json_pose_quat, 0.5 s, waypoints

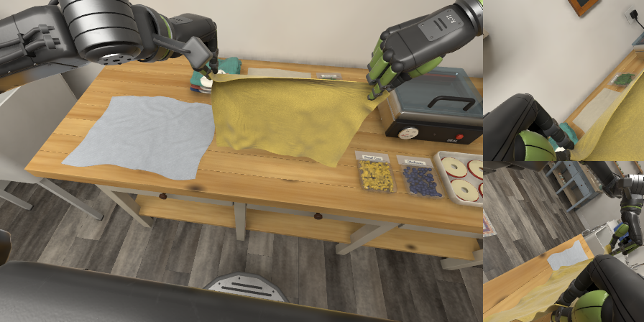R 461 -187 1154, 16 16 -97, -39 91 9, 0, tips 14 39 126, 17 50 125, 7 45 63, -10 43 56, -22 42 51. L 487 121 1156, 32 -12 -94, -89 31 -34, 0, tips 13 -37 125, 18 -50 125, 7 -45 64, -10 -43 57, -22 -42 51. Base. Head 8 56. Camera 102 7 1427, 55 8 -83, 14 -99 0
{"right": {"position": [0.461, -0.187, 1.154], "rotation": [0.094, -0.196, 0.974, 0.064], "gripper": 0.000, "thumb": [0.014, 0.039, 0.126], "index": [0.017, 0.050, 0.125], "middle": [0.007, 0.045, 0.063], "ring": [-0.010, 0.043, 0.056], "little": [-0.022, 0.042, 0.051]}, "left": {"position": [0.487, 0.121, 1.156], "rotation": [0.097, -0.569, 0.803, -0.145], "gripper": 0.000, "thumb": [0.013, -0.037, 0.125], "index": [0.018, -0.050, 0.125], "middle": [0.007, -0.045, 0.064], "ring": [-0.010, -0.043, 0.057], "little": [-0.022, -0.042, 0.051]}, "base": [0.000, 0.000, 0.000], "head": [0.140, 0.977]}

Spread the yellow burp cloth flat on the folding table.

{"right": {"position": [0.461, -0.186, 1.154], "rotation": [0.093, -0.197, 0.974, 0.063], "thumb": [0.017, 0.063, 0.118], "index": [0.021, 0.032, 0.117], "middle": [0.006, 0.044, 0.063], "ring": [-0.011, 0.043, 0.056], "little": [-0.021, 0.042, 0.051]}, "left": {"position": [0.488, 0.122, 1.156], "rotation": [0.095, -0.569, 0.804, -0.145], "thumb": [0.016, -0.050, 0.121], "index": [0.019, -0.039, 0.121], "middle": [0.007, -0.045, 0.063], "little": [-0.021, -0.041, 0.051]}, "base": [0.002, 0.001, 0.000], "head": [0.139, 0.976]}
